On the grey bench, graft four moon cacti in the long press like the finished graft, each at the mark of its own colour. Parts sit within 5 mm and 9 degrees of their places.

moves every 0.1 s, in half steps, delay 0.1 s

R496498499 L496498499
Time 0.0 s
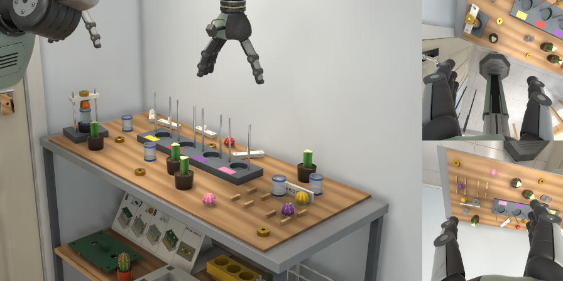C521 R512603625501600499415501553126t500425645i523574647m500574647r477574647e487501559 L406598694500600499585500447126t500576645i523426647m500426647r477426647e335495691

R497498498
R500496497
R503496492501502498500
R505496486
R507496480503504500500
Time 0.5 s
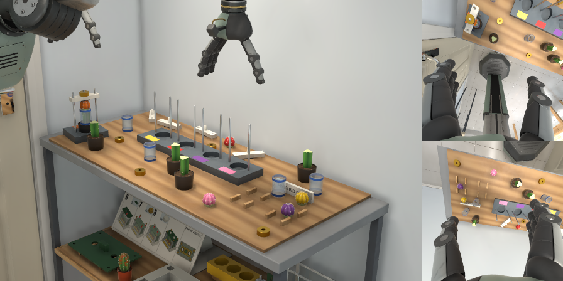C521 R513603625501600500415501553126t500425645i523574647m500574647r477574647e487501558 L406598694499600499585500447126t500576645i523426647m500426647r477426647e334495691

R510496477504504501500
R512496474504504501500e498502479
R514498468503506500500e497502478
R514500465504506501500e499508472
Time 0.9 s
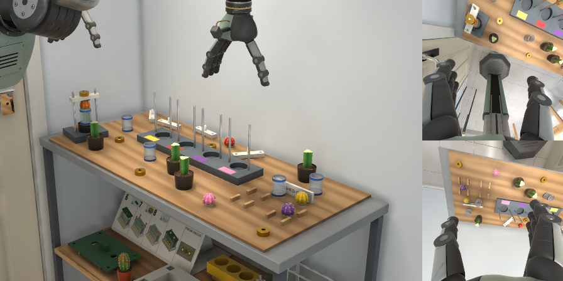C521 R516602620500600502417499555126t500425645i523574647m500574647r477574647e487502553 L406598694499600499585500447126t500576645i523426647m500426647r477426647e334495691

R513502462506506502500e499514464
R513504462506506502500e501516463
R510508460506506502500e502520461
R509514459508506503500e501524456
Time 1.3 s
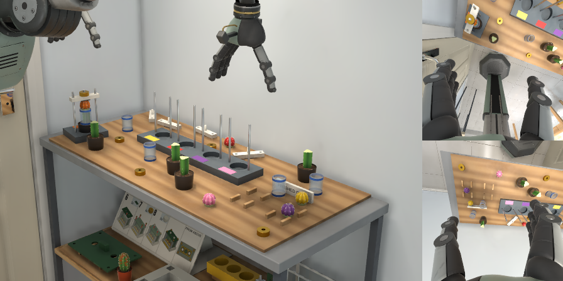C521 R519603612499600506420496559126t500425645i523574647m500574647r477574647e487505544 L405598694499600499585500447126t500576645i523426647m500426647r477426647e334495691

R505518461509506504500
R499522462508504506500
R494528465508502506500
R490532473510502507500e504544458
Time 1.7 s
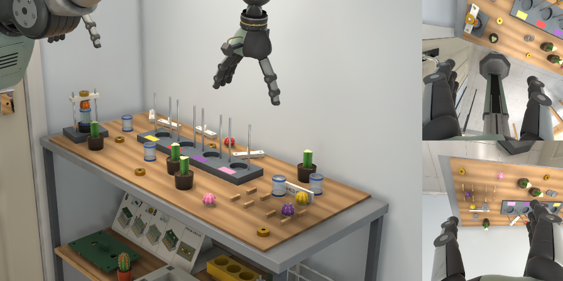C521 R521607604496599513422489562126t500425645i523574647m500574647r477574647e486511533 L406598694499600499585500447126t500576645i523426647m500426647r477426647e334495691

R486536479511500508500e506552462
R479542484510498510500e508556466
R470546493512496511500e509560472
R465546503512494511500e511564478
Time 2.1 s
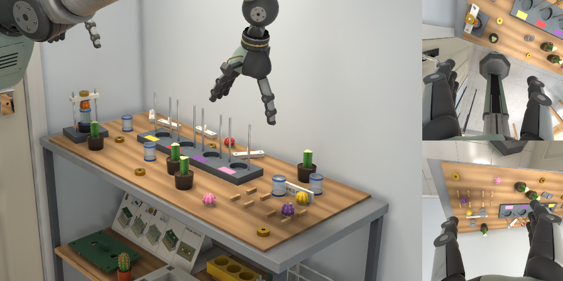C521 R518616600489597521423479560126t500425645i523574647m500574647r477574647e487522524 L405598694499600499585500447126t500576645i523426647m500426647r477426647e334495691

R459548514513490510500e512568484
R453548522513488510500e513568490
R447546533512486511500e517568500
R445542539512482511500e520568510
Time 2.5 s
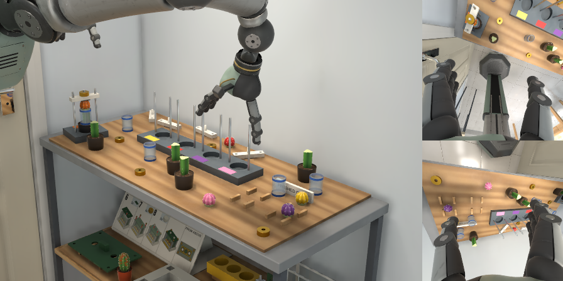C521 R509627603479594529422466552126t500425645i523574647m500574647r477574647e489536520 L406598694499600499585500447126t500576645i523426647m500426647r477426647e334495691

R441540545513478510500e521568516
R437534553512476507500e522560527
R432528557511476506500e523554535
R432524557512474504500e523550540
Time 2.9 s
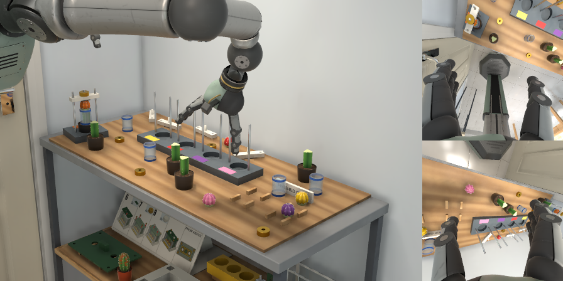C521 R497636613467589533418456536126t500425645i523574647m500574647r477574647e493549523 L406598694499600499585500447126t500576645i523426647m500426647r477426647e334495691

R432520557510470503500e522546544
R435514553510468500500e523534555 Le504500501
R437508553510468497500e524526558
R439506551508466496500e525518566
